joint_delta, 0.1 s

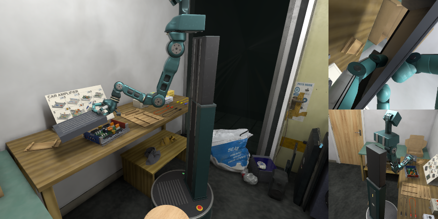R joints 7 13 106 17 -95 -30, 599 54 1022, 81 46 -36, 33 16 93, 10, tips 0 0 153, 17 10 112, -17 10 113. Torso joints 765. Base. Camera 389 1072 1422, -20 -91 -35, -98 22 0

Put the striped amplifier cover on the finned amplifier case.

R582492516547450398508t500512492i500499500m500500501 B500500500
